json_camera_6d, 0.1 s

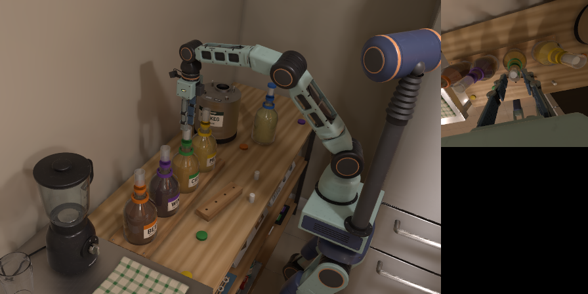R -123 -93 1703, -9 82 56, 40 -48 78, 40. Base. Camera 1219, 9 -82 -56
{"arm": {"position": [-0.123, -0.093, 1.703], "rotation": [-0.914, -0.294, 0.281, 0.396, -0.482, 0.782], "gripper": 0.040}, "base": [0.000, 0.000, 0.000]}

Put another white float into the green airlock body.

{"arm": {"position": [-0.125, -0.093, 1.697], "rotation": [-0.914, -0.295, 0.280, 0.395, -0.483, 0.782], "gripper": 0.040}, "base": [0.000, 0.000, 0.000]}
